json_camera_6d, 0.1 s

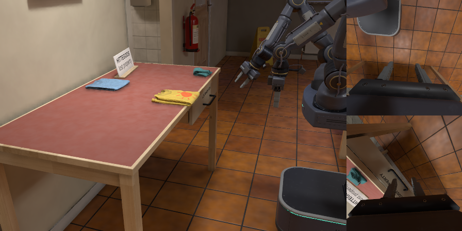R 388 -188 1901, -52 69 51, 52 72 -46, 40. L 450 -59 1418, 2 92 39, -34 37 -86, 60. Base. Camera 1364, -2 -92 -38
{"right": {"position": [0.388, -0.188, 1.901], "rotation": [0.684, -0.022, 0.729, 0.515, 0.722, -0.462], "gripper": 0.040}, "left": {"position": [0.450, -0.059, 1.418], "rotation": [0.940, 0.112, -0.322, -0.340, 0.371, -0.864], "gripper": 0.060}, "base": [0.000, 0.000, 0.000]}

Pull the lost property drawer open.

{"right": {"position": [0.364, -0.175, 1.903], "rotation": [0.600, -0.100, 0.794, 0.562, 0.758, -0.330], "gripper": 0.040}, "left": {"position": [0.450, -0.059, 1.418], "rotation": [0.940, 0.112, -0.322, -0.340, 0.371, -0.864], "gripper": 0.060}, "base": [0.000, 0.000, 0.000]}
